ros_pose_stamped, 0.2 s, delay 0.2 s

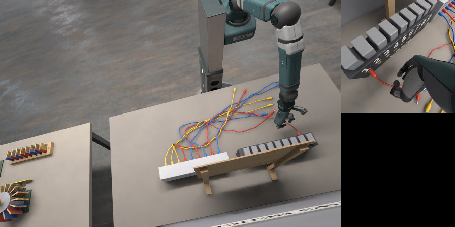R 193 -575 904, 63 -13 -76, -77 -26 -59, 5, tips 18 32 107, 18 62 108, 6 44 74. Base. Camera -331 -909 2004, -9 45 -89, 97 -16 -18
pose: {position: {x: 0.1927, y: -0.5750, z: 0.9044}, orientation: {x: -0.732, y: 0.588, z: -0.305, w: 0.158}}
gripper: {position: 0.0054}
thumb: {thumb_x: 0.0175, thumb_y: 0.0325, thumb_z: 0.1065}
index: {index_x: 0.0178, index_y: 0.0621, index_z: 0.1079}
middle: {middle_x: 0.0063, middle_y: 0.0436, middle_z: 0.0743}
base: {forward: 0.0000, left: 0.0000, turn_left: 0.000}

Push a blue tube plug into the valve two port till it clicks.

pose: {position: {x: 0.1697, y: -0.5505, z: 0.9014}, orientation: {x: -0.821, y: 0.480, z: -0.277, w: 0.138}}
thumb: {thumb_x: 0.0175, thumb_y: 0.0324, thumb_z: 0.1065}
index: {index_x: 0.0171, index_y: 0.0619, index_z: 0.1076}
middle: {middle_x: 0.0062, middle_y: 0.0438, middle_z: 0.0738}
